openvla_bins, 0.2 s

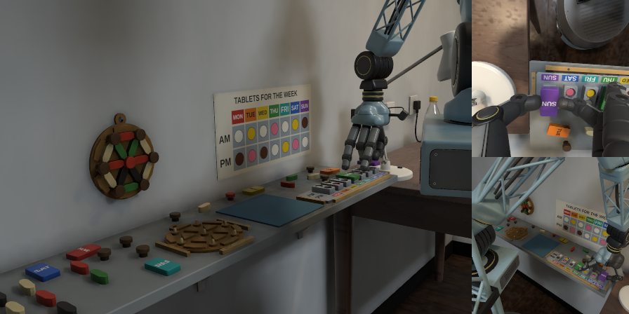R 399 11 1416, 2 99 16, -65 13 -75, 25, tips 0 -27 158, 30 109 169, 0 22 161, -30 100 173. Camera 340, -4 -98 -19

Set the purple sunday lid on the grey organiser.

128 132 128 130 130 126 18 128 127 128 128 130 126 128 129 129 128 132 126
